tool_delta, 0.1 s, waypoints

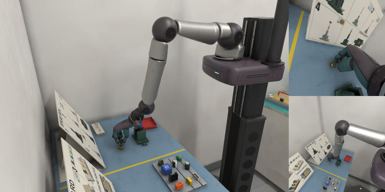R -134 619 892, -9 100 1, -99 -9 12, 1, tips 15 39 125, 21 53 125, 3 56 125, -12 49 122, -28 52 110. Base. Camera 660, -1 38 92, 100 3 0

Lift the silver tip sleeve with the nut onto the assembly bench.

R500499509500500500499t499508498i499498499m501494498l500500500 B500500500
